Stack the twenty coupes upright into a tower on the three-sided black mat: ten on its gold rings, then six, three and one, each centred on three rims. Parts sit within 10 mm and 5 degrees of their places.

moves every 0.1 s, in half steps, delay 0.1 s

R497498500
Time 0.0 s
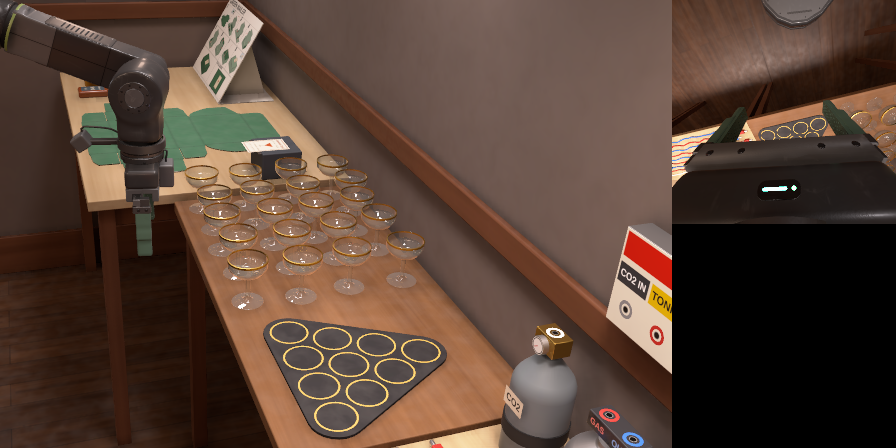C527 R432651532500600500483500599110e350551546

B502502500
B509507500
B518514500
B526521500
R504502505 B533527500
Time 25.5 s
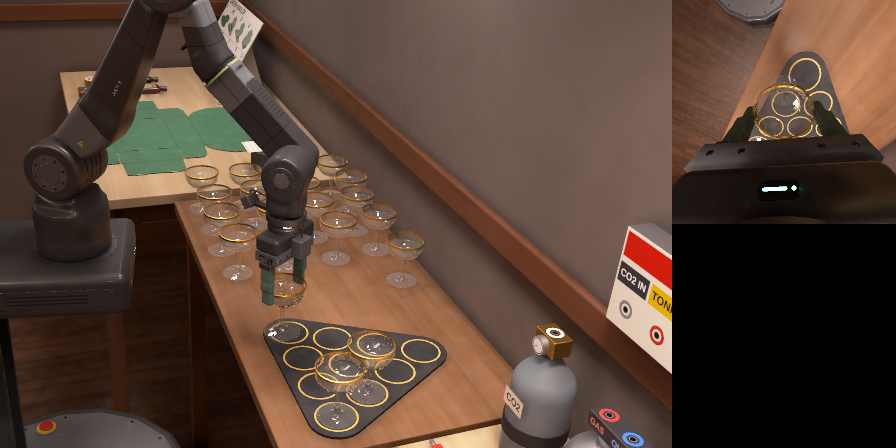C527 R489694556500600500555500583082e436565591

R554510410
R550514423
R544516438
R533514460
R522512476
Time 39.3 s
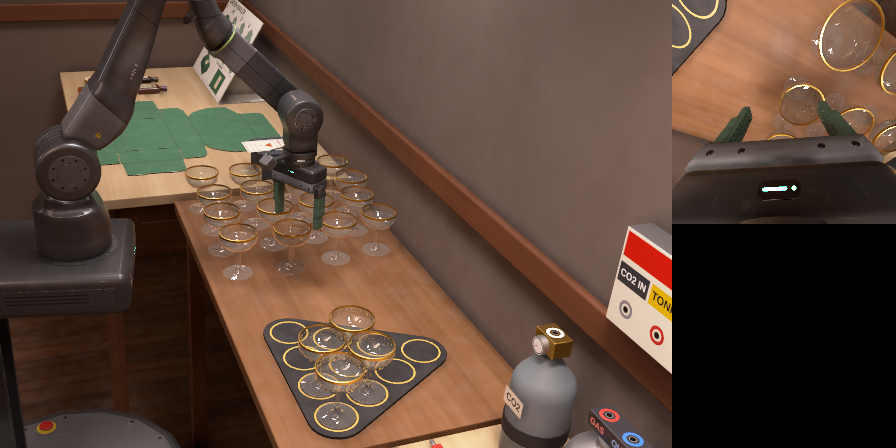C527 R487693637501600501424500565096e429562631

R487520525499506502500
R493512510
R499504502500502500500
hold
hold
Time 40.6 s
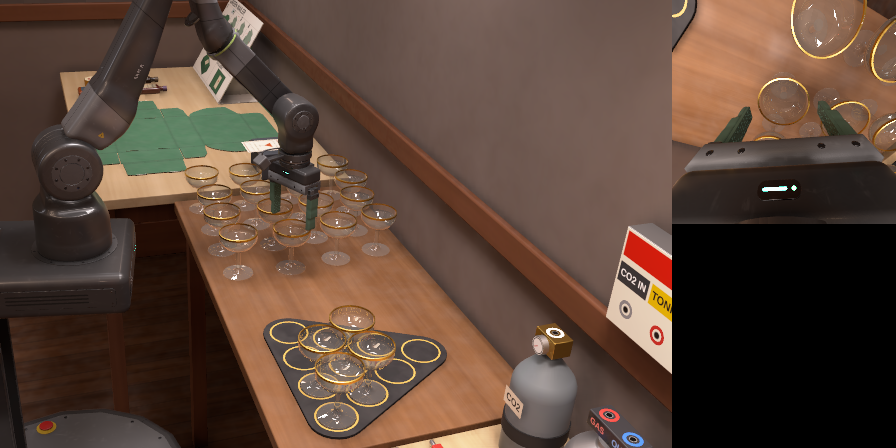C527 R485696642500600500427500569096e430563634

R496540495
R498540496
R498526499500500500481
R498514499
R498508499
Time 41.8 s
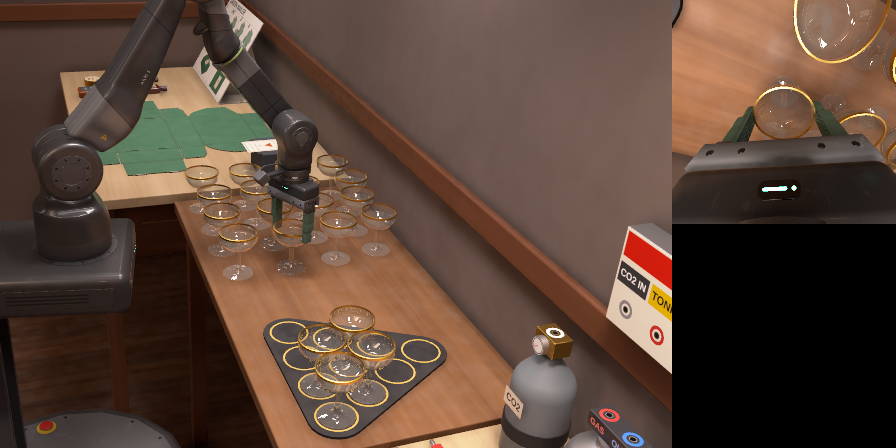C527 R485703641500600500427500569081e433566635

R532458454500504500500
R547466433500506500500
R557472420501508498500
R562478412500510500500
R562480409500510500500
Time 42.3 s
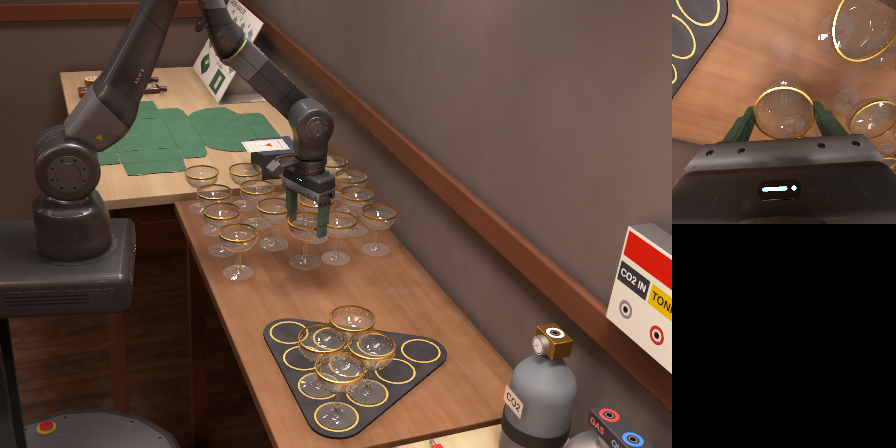C527 R496694626500600500431500572081e436565624

R562484412498510499500
R562484412498510499500
R562486412500510500500
R562488412500510500500
R562488412498510499500
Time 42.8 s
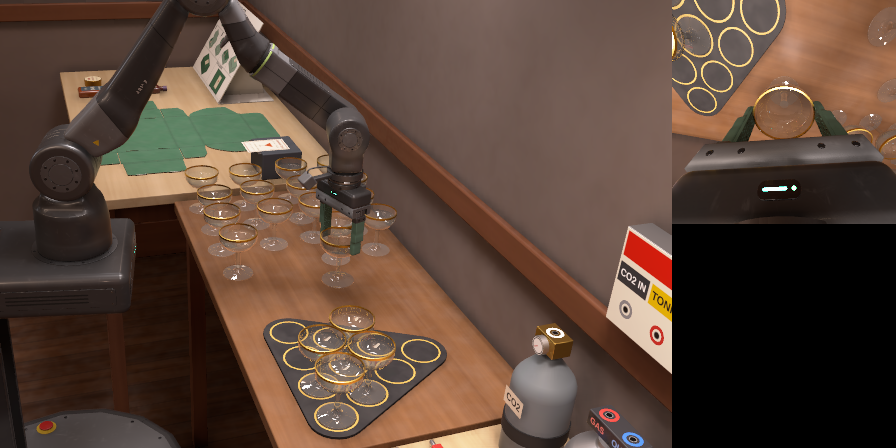C527 R513690602499600500438499578081e446571612

R564488413498510499500
R562488412500510497500
R561490411500510497500
R559492410500510500500
R558498408500510500500
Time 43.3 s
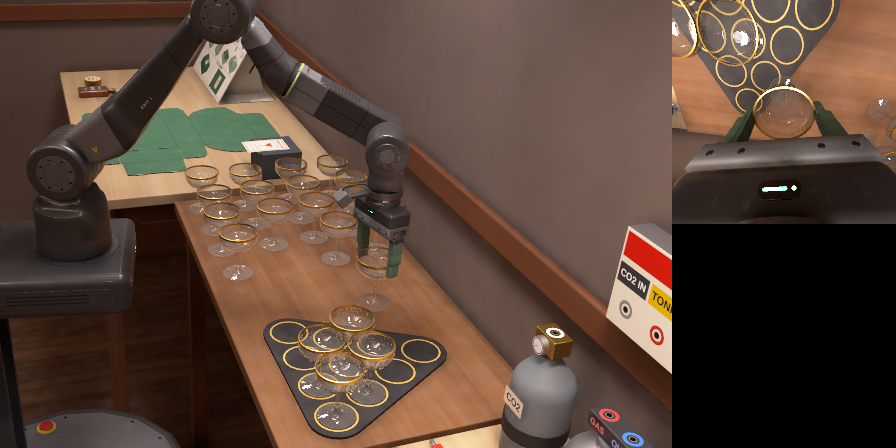C527 R530687577500600500446500584081e456581600

R550510405498510499500
R539522407498510499500
R517536424498508499500
R499544443500508500500
R487540466
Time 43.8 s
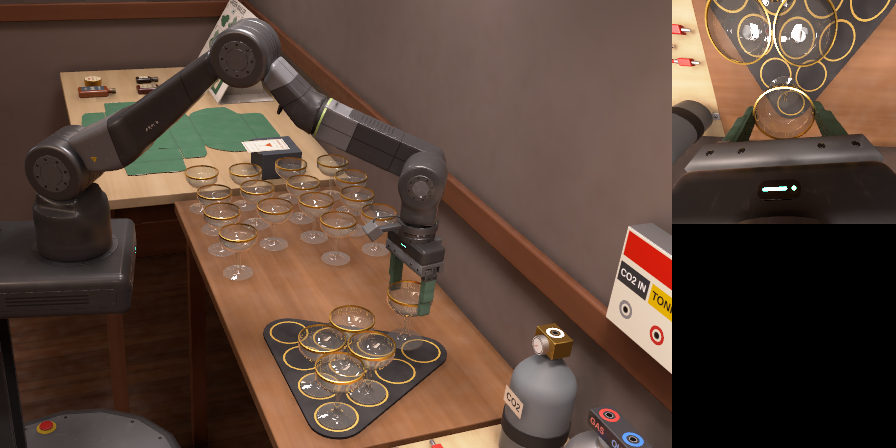C527 R540694554500600500453500588081e465594588

R484530484498504499500
R490512497
hold
hold
hold
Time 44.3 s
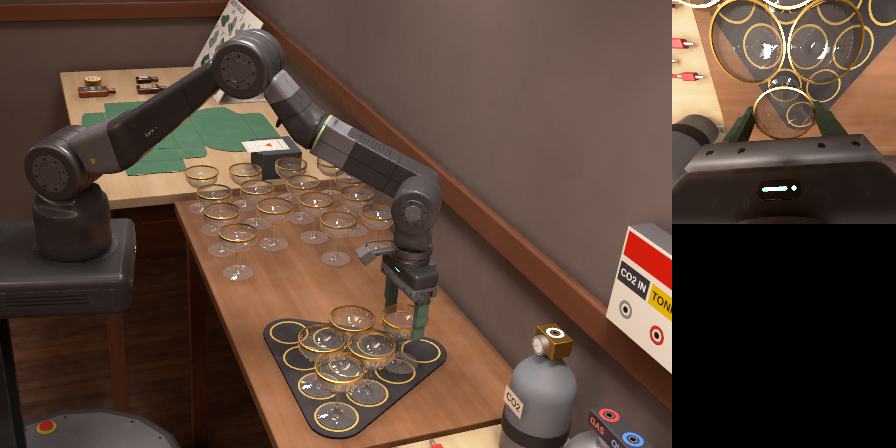C527 R538699551500600500455500589081e465595587

hold
hold
R498498503
R497496505
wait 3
R493510500
R488520496
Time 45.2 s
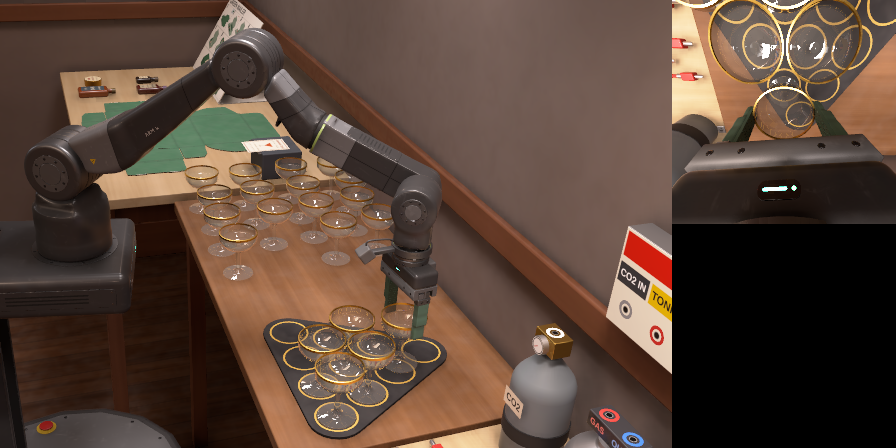C527 R538700551500600499455500589081e465595587

R490520497
R493510500501500498515
R496504502
R497500500500500500500
hold
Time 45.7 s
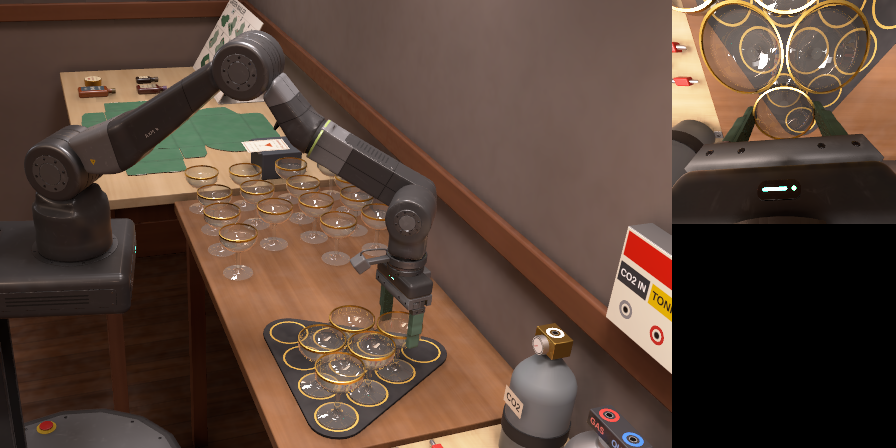C527 R536703551500600500455500589081e465596586

hold
hold
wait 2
R497478500
R495458504
R485436514
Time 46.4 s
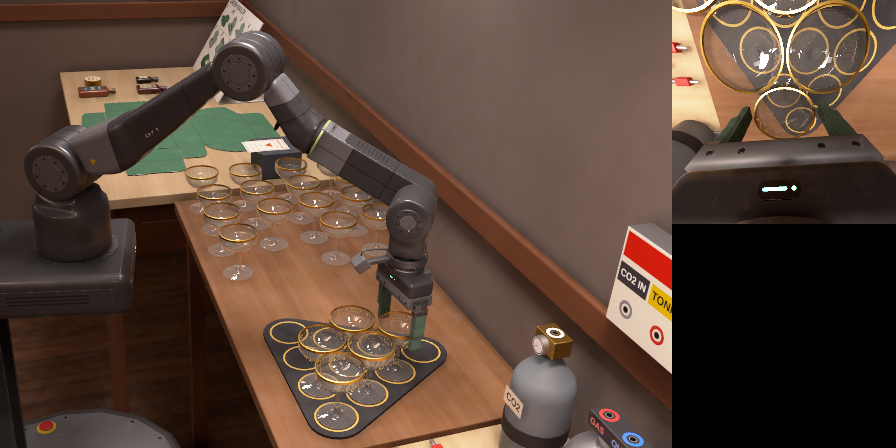C527 R536701550500600500455500589096e464594586

R472430529
R450440550500496500500
R430460571500492500500
R421478581500490500500
R418492584500488500500
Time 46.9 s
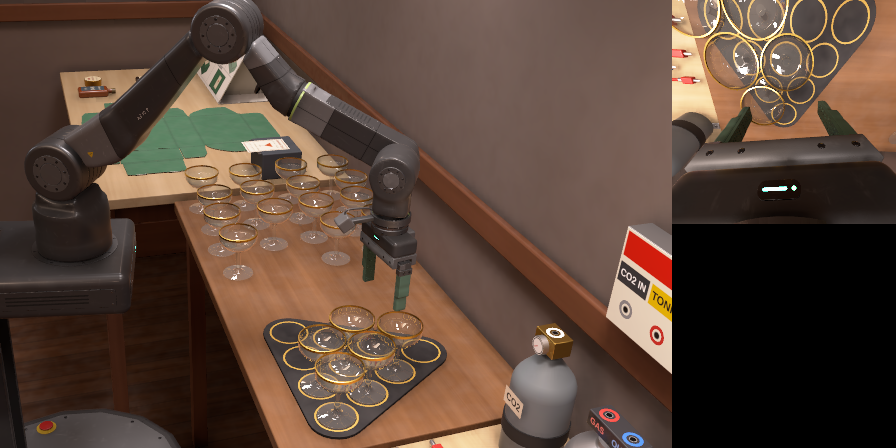C527 R525687563501600500452500588096e451576595

R417500583500486500500
R415502585500484500500
R415502585500484503500
R418502584500484503500
R419502583500484500500
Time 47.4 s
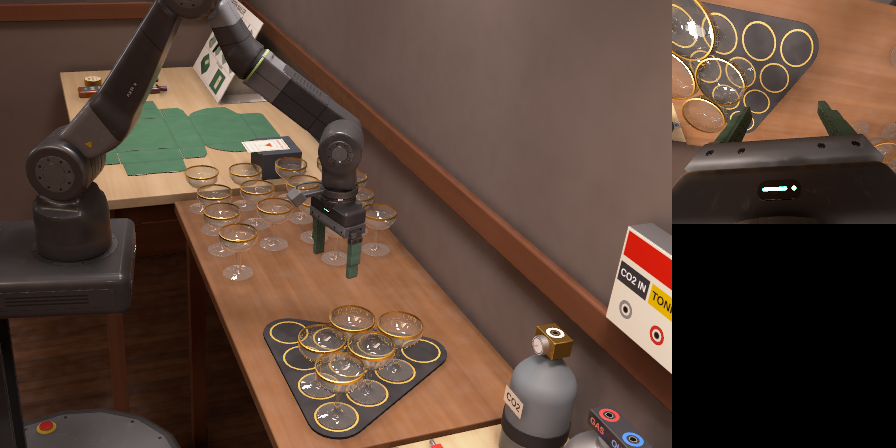C527 R503688585500600500440500580096e437564607

R417502583500484500500
R417502583502486501500
R417504583502486501500
R417504583502484501500
R417504583500484500500
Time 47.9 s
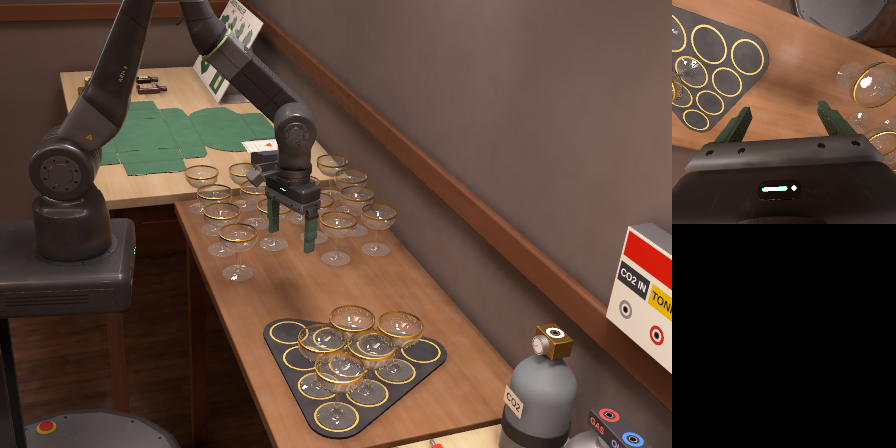C527 R481689608500600500430500571096e423557617

R418508581500486500500
R419512580502486501500
R426516573502486501500
R439520562502488501500
R458524542502490501500
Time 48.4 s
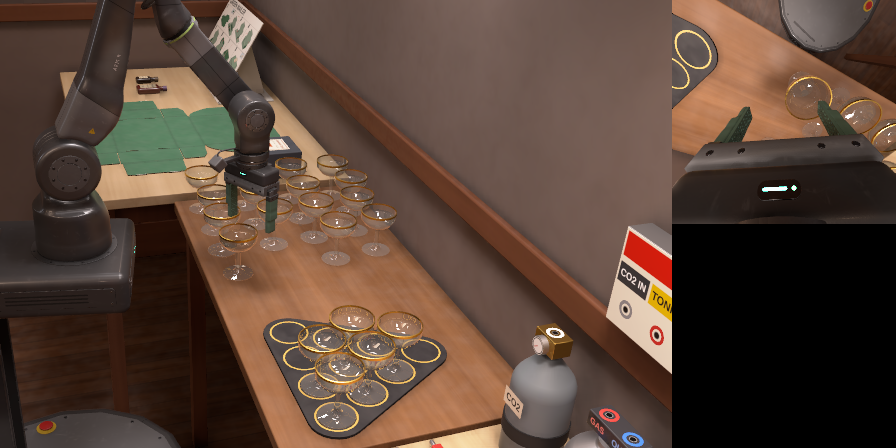C527 R459692630500600499420501560096e413554626

R478524524
R491514509
R496504502500498500500
R498500499
hold
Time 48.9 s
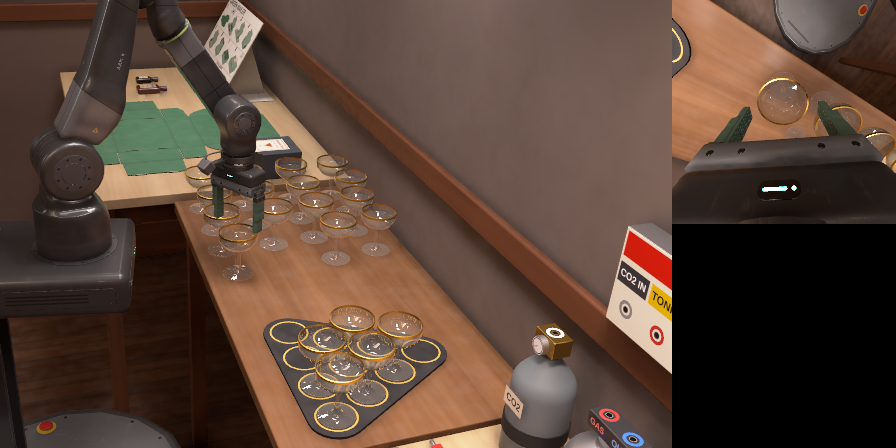C527 R456696633500600499418500557096e414555629

hold
hold
R501500498
hold
R500500497
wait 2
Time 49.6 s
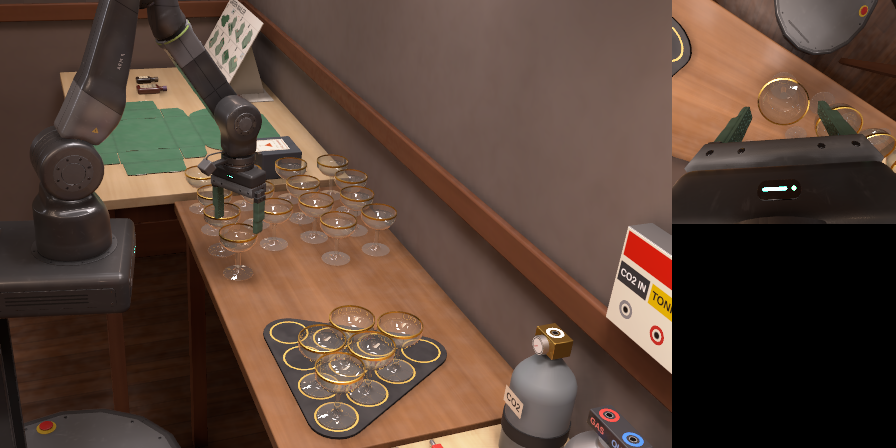C527 R457696633500600500418500557096e415555629

hold
R498522499
R498542499
R498542499
R498528499500500500481
R498514499
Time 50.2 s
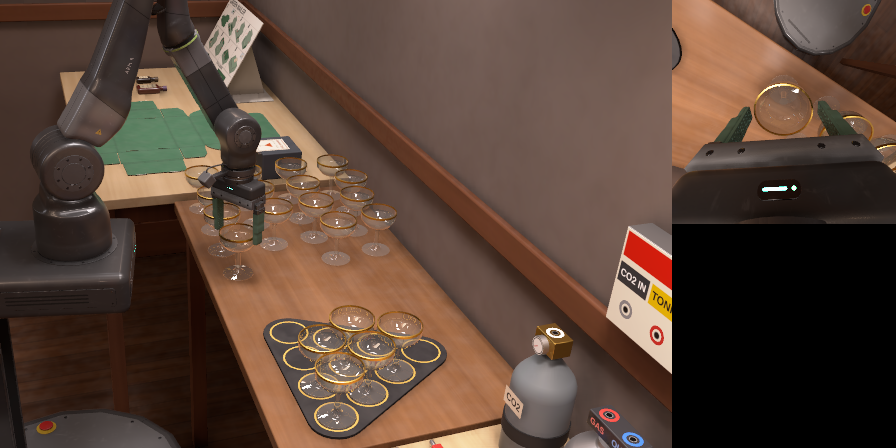C527 R457704633500600499418500557096e422559633

R500506500
hold
hold
R498500499
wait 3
R498484499500500500496
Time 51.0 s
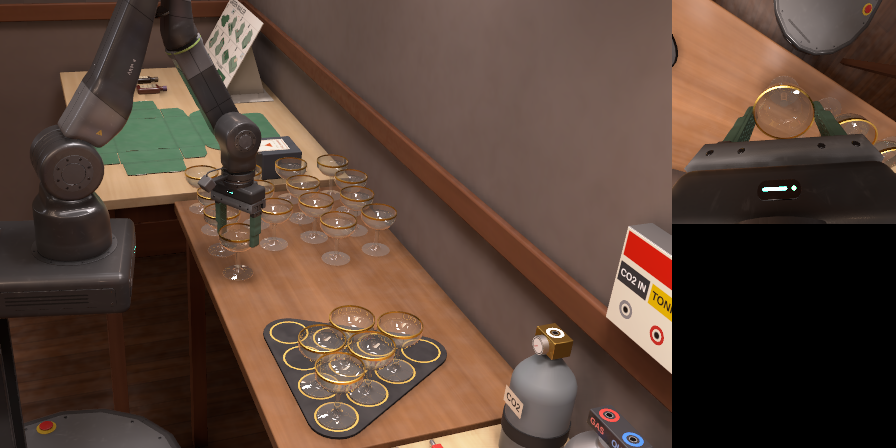C527 R457705633500600499418500557080e423560633

R502468497
R519460484501498498500
R538464468501496498500
R557472450500492500500
R573478439500490500500
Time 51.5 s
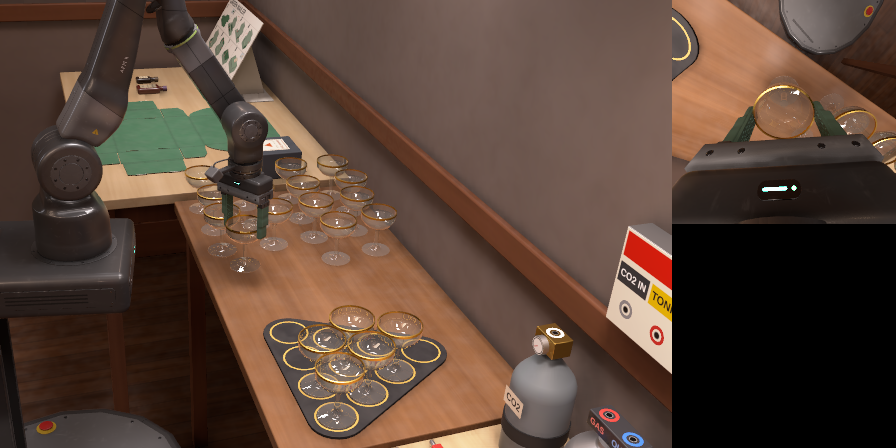C527 R464696627500600500416500555079e420557626

R579486433500490500500
R579490433498488499500
R582492433498488499500
R582494433498488499500
R580496432498488499500
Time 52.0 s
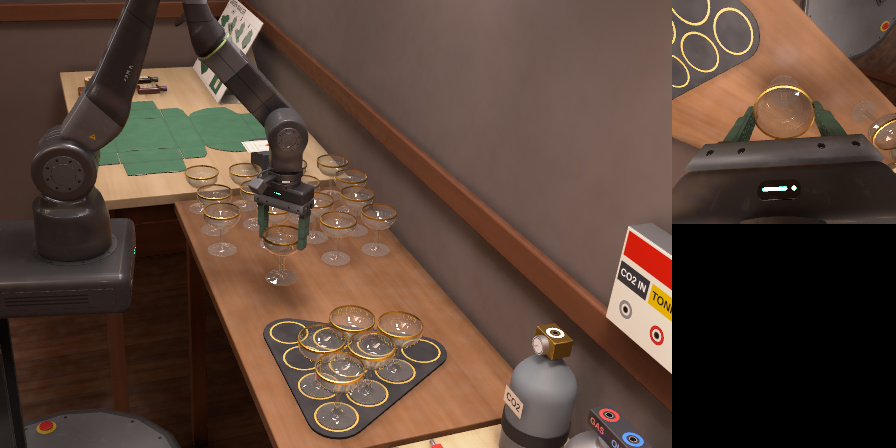C527 R486694609500600500411500546079e431561617

R579496433498488499500
R579496433500490500500
R579498433500490500500
R579498433500488497500
R579498433500488497500
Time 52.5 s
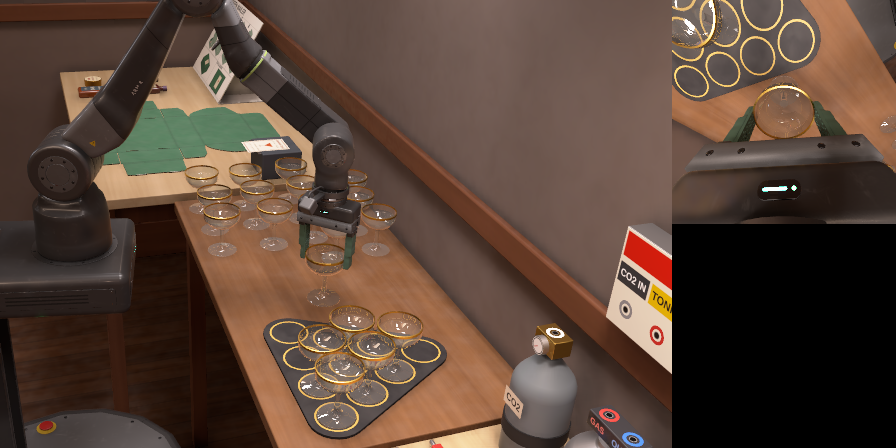C527 R508694590500600500407500536079e444570608

R579502433500490500500
R577506437500490500500
R568512445498490499500
R555514453500490497500
R536518469
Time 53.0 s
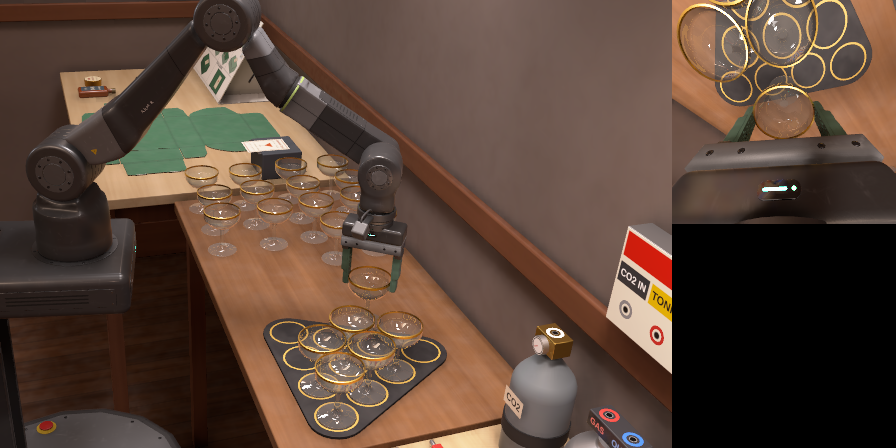C527 R528697573500600500403500526079e457582599

R519518484498496499500
R505510496
R500502500
hold
hold
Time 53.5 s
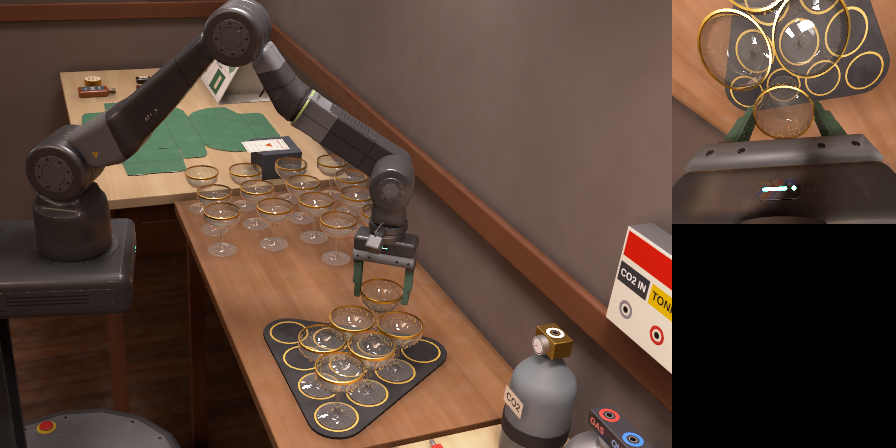C527 R530700572500600499403500525079e460585598

hold
hold
R498496503
hold
R496496502
R496496502
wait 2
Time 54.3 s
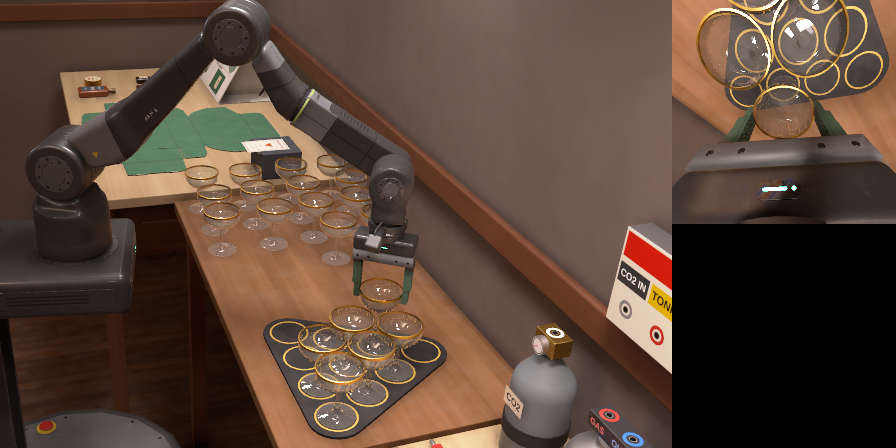C527 R529699572500600499403500525079e459585598

R496510495
R495520489
R497520490
R498512496500500500517
R498504499
hold
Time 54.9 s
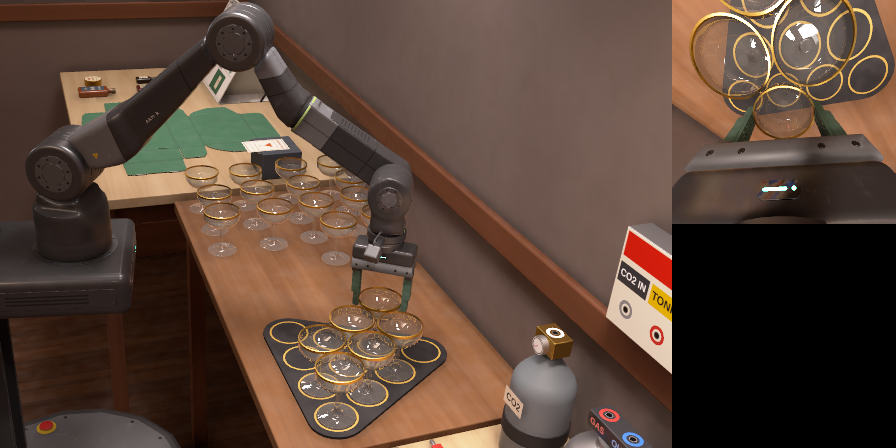C527 R529703571500600500403500525080e461587597

R497498500
hold
hold
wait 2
R499480502
R498462503
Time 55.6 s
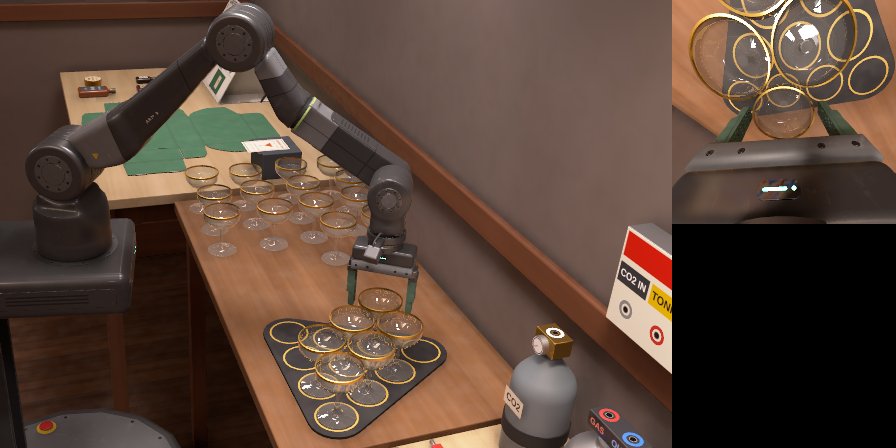C527 R529702570500600500403500525096e461586597

R494448518
R488446538
R481454568500504500500
R476468593500506500500
R474482606500510500500
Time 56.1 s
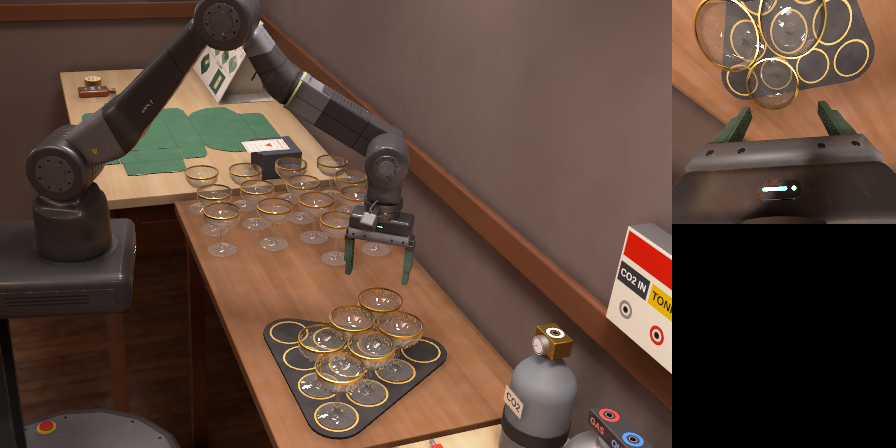C527 R526691584500600500404500527096e453578605

R473492608500514500500
R473498608502516501500
R473498608502516501500
R473498608500516500500
R473498608500516500500
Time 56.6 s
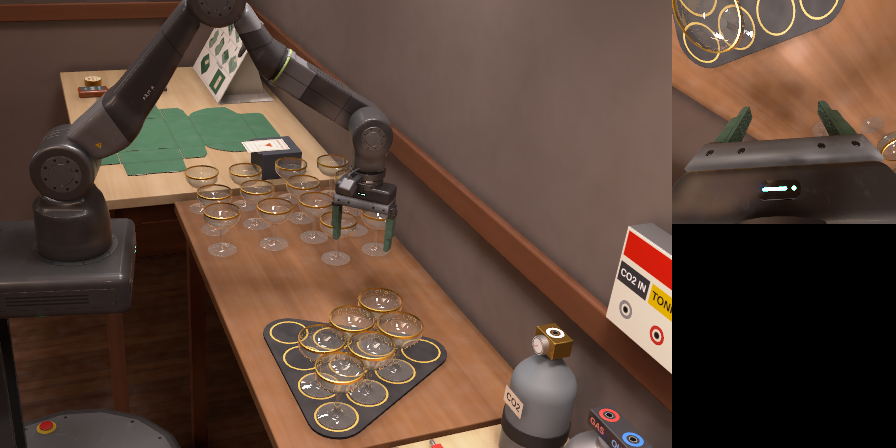C527 R519690613500600499408500540096e447573619

R473500608501514498500
R473502608503514500500
R471506607502516501500
R473508604500516500500
R476512593500514500500
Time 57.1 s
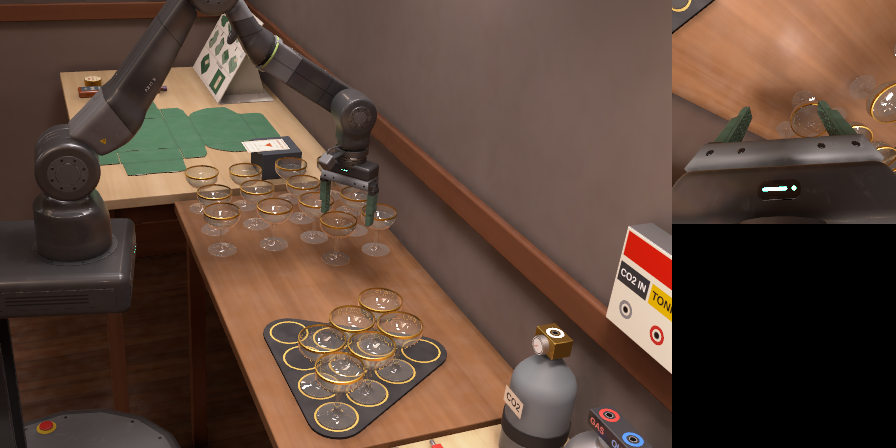C527 R513691641500600499415500553096e443572633

R480518577502512501500
R487522552503508500500
R492520529501506498500
R496512509
hold
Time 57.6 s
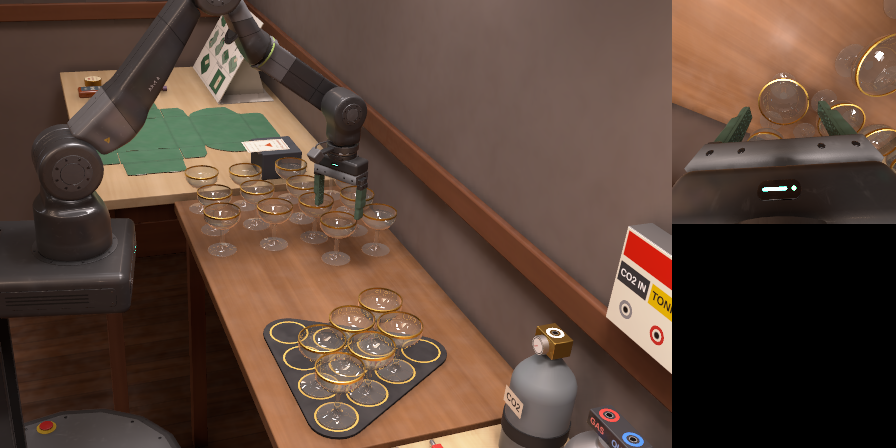C527 R510696654500600499419501559096e443574640

R498498499
hold
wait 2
R500500497
hold
R498498496
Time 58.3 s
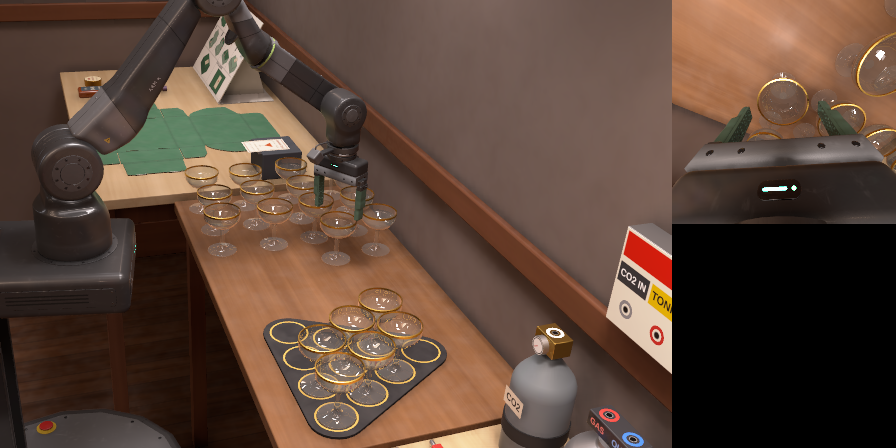C527 R510696654500600500419500559096e443574640

hold
hold
hold
R498522499
R498542499
R498542499
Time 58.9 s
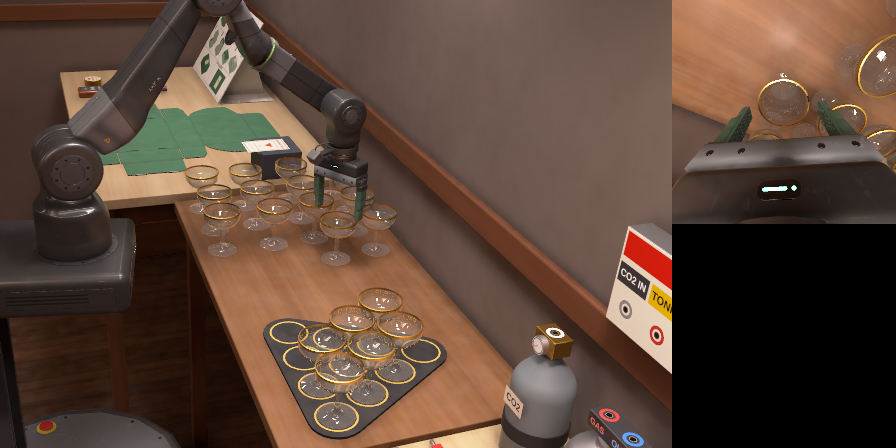C527 R510701654500600500419500559096e445576641

R498526499500500500481
R498514499
hold
R498502499
hold
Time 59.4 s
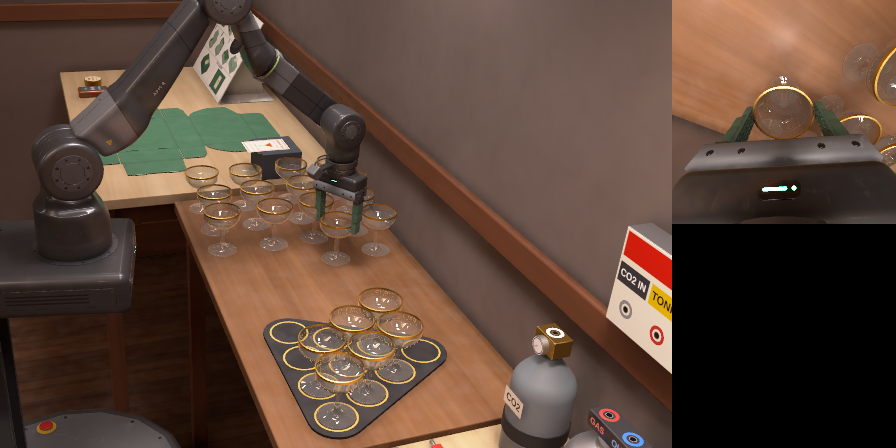C527 R510705654500600500419500559081e447578642

hold
R498500499500500500496
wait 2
R498482499
R502466494
R513456475500502500500
R527460451500506500500
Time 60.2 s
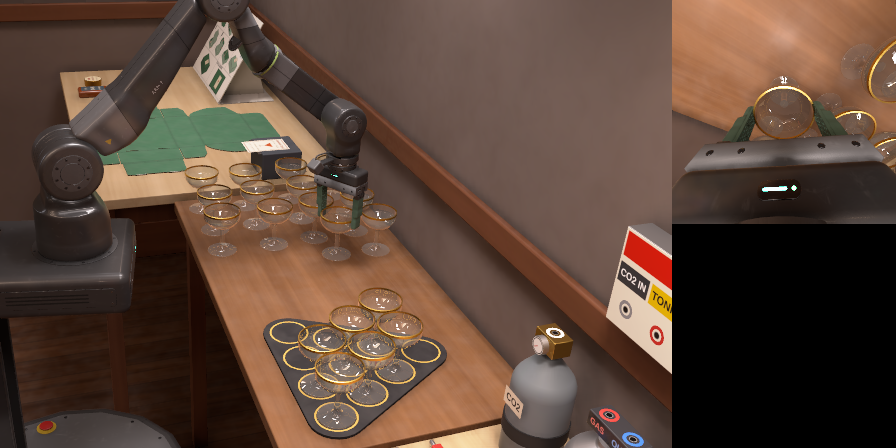C527 R512698650500600500420500560081e445576640

R544466428500510500500
R553476415500514500500
R556482407500514500500
R557486406501514498500
R557488406501514498500
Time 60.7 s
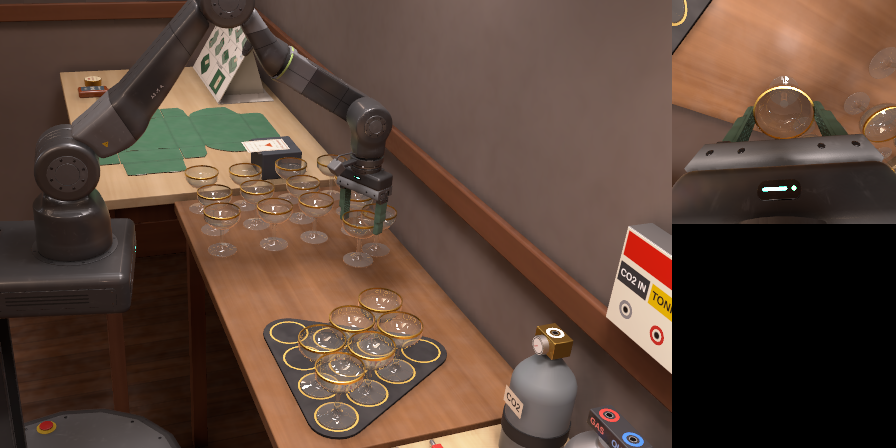C527 R525693630500600500427500568081e451578628

R557490406498514499500
R559490407498514499500
R558490408500514500500
R556492407500514500500
R554494406498514499500
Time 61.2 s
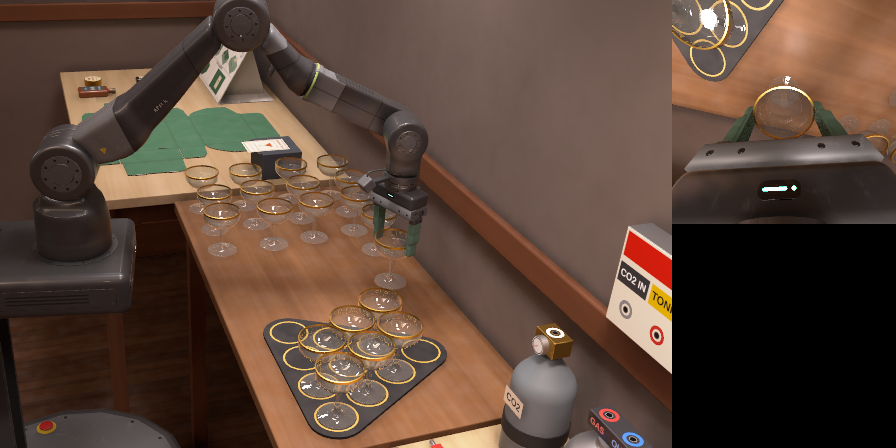C527 R540691605499600500437499577081e461586615

R554494406498514499500
R551496404500514497500
R545504402501514498500
R537512403500514500500
R520522413498514499500
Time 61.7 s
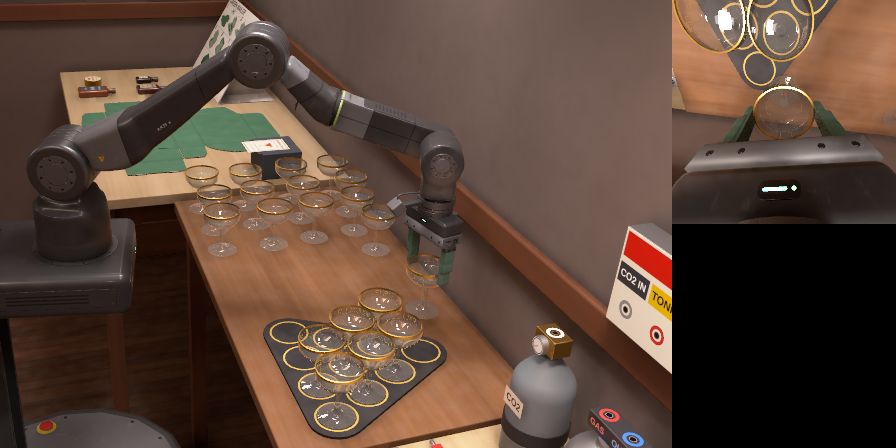C527 R553692579499600500447499585081e470599601

R501530430498512499500
R488526455498508499500
R483522478500506500500
R487510494
hold
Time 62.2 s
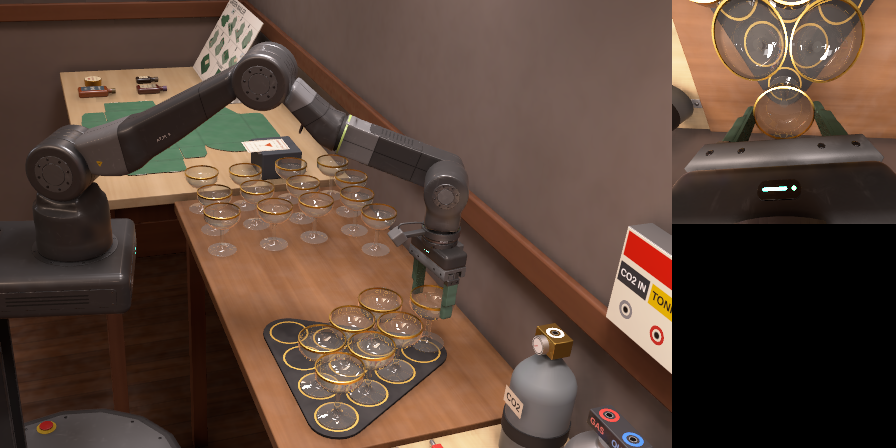C527 R552699567500600500454500589081e472603595

hold
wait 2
R497498505
hold
R497496505
hold
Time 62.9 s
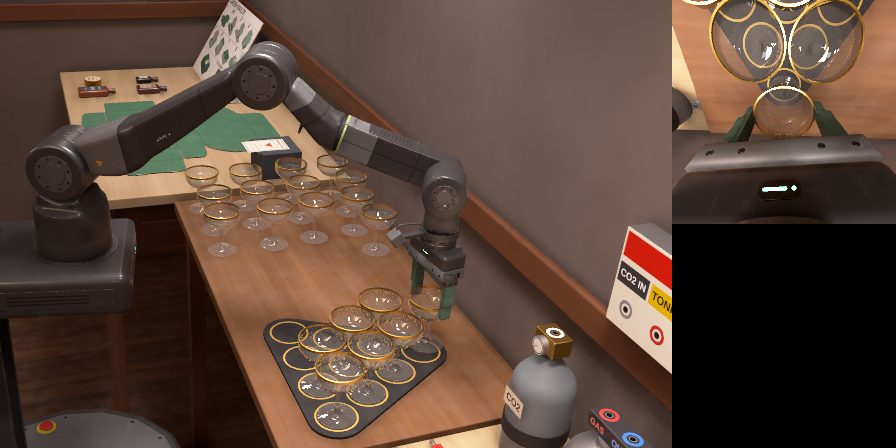C527 R552699568500600500454500589081e471602596

hold
hold
R493510500
R488520496
R488520496
R493510500500500500515
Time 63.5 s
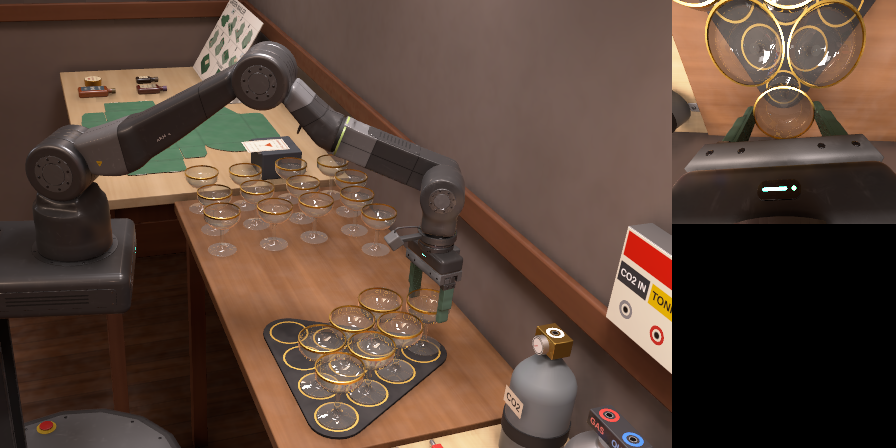C527 R550702567500600500453500589081e472603595

R496504502
hold
hold
hold
hold
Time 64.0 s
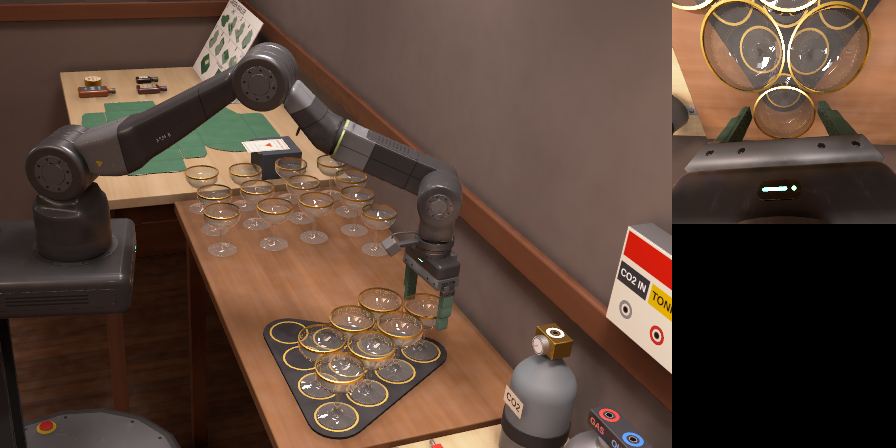C527 R550703567500600500453500589096e472603595

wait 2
R497478500
R498458503
R494438518
R492432539
R486440568500504497500
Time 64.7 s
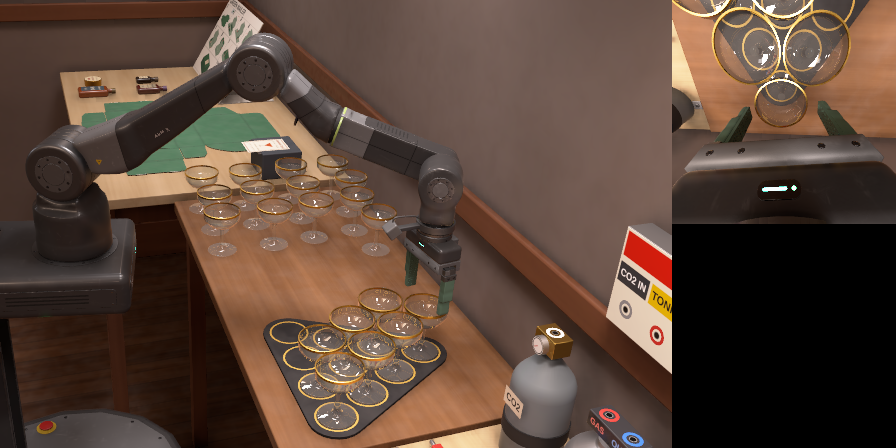C527 R549692571500600500453500589096e468597598

R482460595502510494500
R479478613503516492500
R480492615504520491500
R480500615504522491500
R481502614504522491500
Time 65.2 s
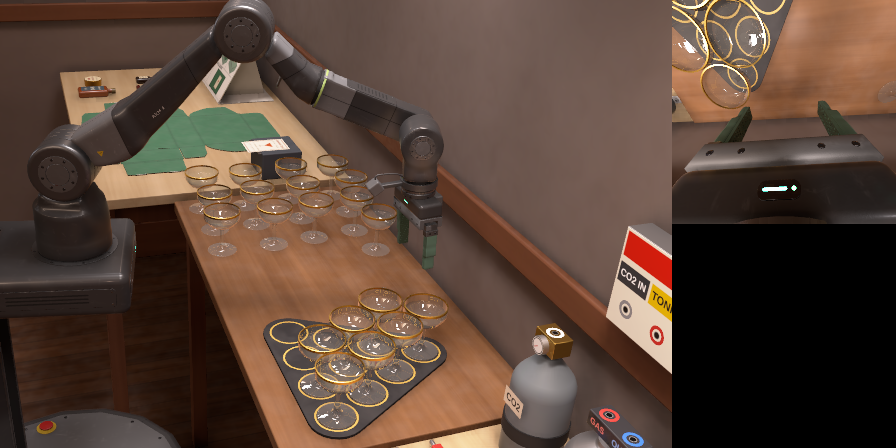C527 R545687599507600502467501594096e460584612

R481502614505522489500
R481502614504522488500
R479502613503522490500
R481502614503522490500
R480504611503522490500
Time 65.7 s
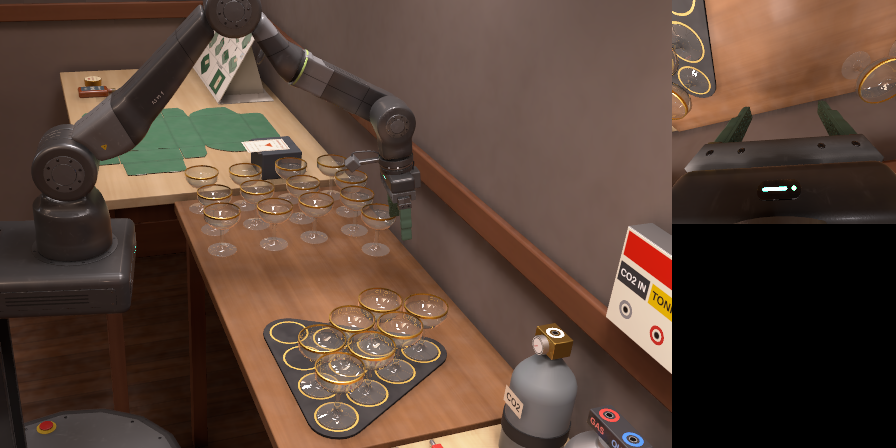C527 R540688630518598502488501599096e453579627

R480506611501522488500
R480508611501522488500
R481510609501520488500
R482516598500520490500
R484522582501518491500
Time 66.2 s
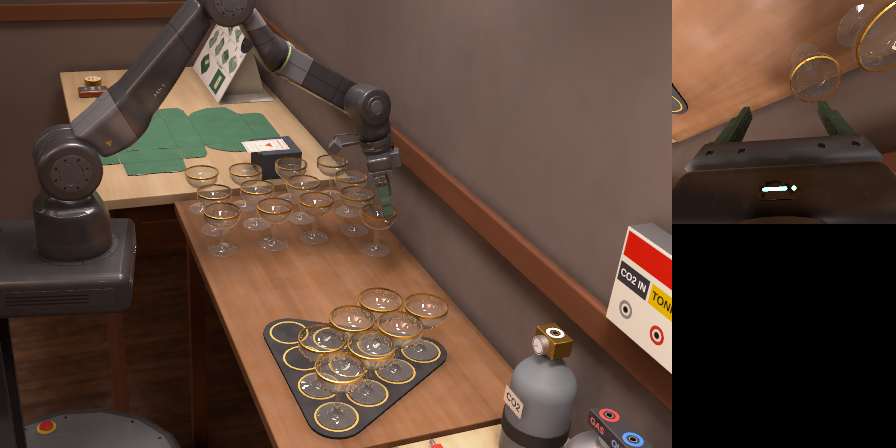C527 R536691659527596497507501600096e448580643

R488524555502512494500
R494522530501508496500
R497512510
hold
hold
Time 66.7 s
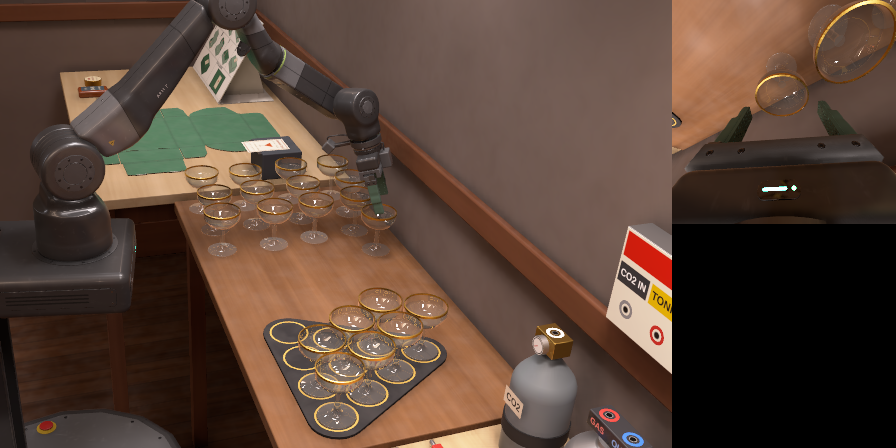C527 R535696667530595495514500599096e448582649

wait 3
R500498497
R499498494
R499500494
hold
hold
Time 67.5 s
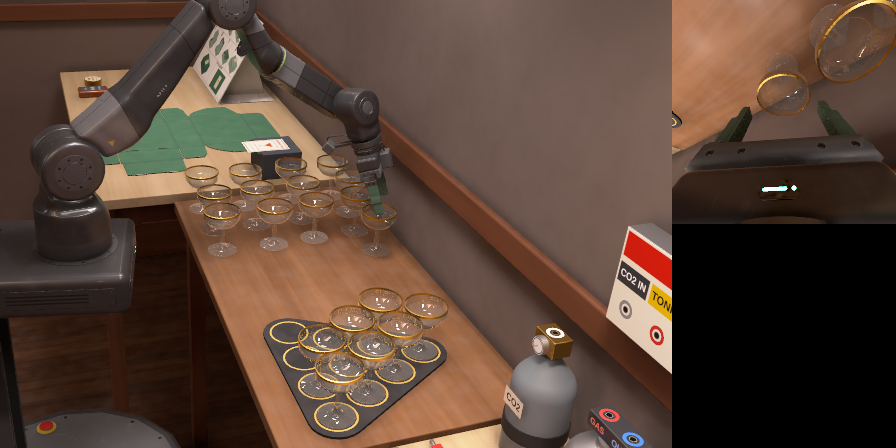C527 R535696667530595496514500599096e448582648

hold
R498520499
R499540502
R499542502
R498526499500500500481
R497512498
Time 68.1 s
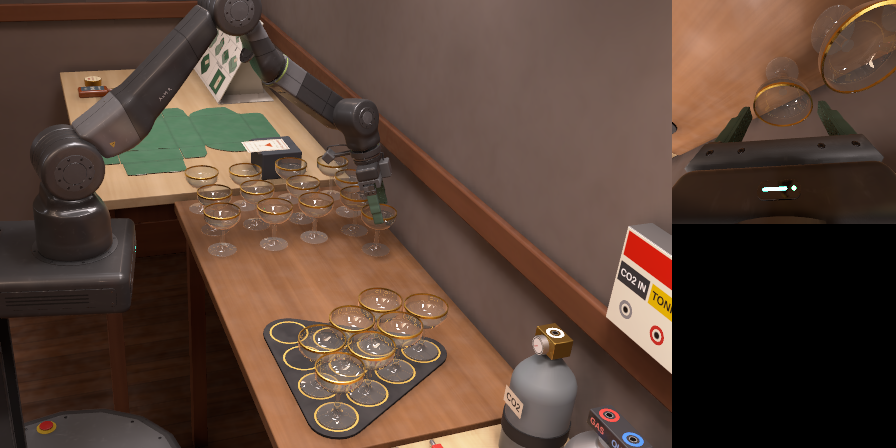C527 R535703667530595495514500599096e451586650

R498504499
R498502499
hold
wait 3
R500484497
R496466492
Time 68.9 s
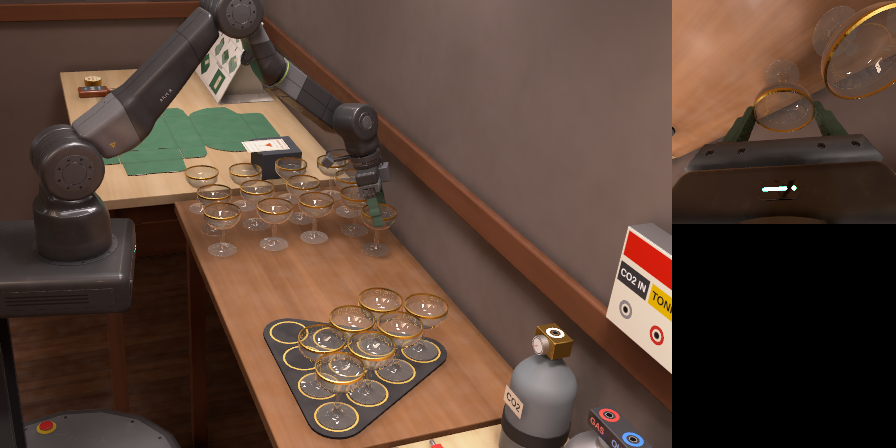C527 R535704667530595495514500599082e451586650

R485456470501504498500
R472460443501506498500
R463470417500510500500
R456478400500514500500
R452486395500514500500
